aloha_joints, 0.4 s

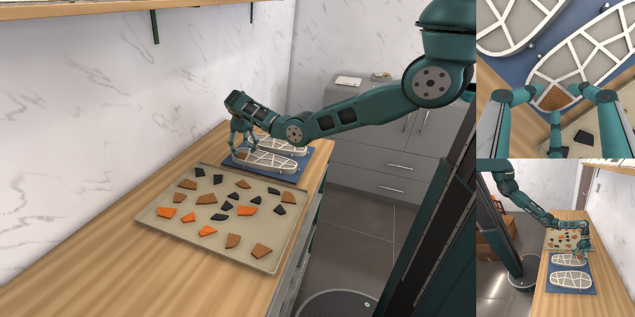R joints 36 48 53 -39 -80 -129, 491 -406 68, -13 -7 -99, -1 100 -7, 55, tips 0 -33 153, 28 16 153, -36 21 156. Torso joints 659. Base. Camera 416 602 622, 9 -85 -51, -99 -11 1
[0.624, 0.846, 0.930, -0.682, -1.391, -2.258, 0.37, 0.000, -0.033, 0.153, 0.028, 0.016, 0.153, -0.036, 0.021, 0.156, 0.659, 0.000, 0.000, 0.000]

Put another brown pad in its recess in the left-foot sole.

[0.583, 0.721, 1.286, -0.550, -1.549, -2.435, 0.33, 0.000, -0.033, 0.153, 0.028, 0.016, 0.153, -0.028, 0.016, 0.153, 0.660, 0.000, 0.000, 0.001]
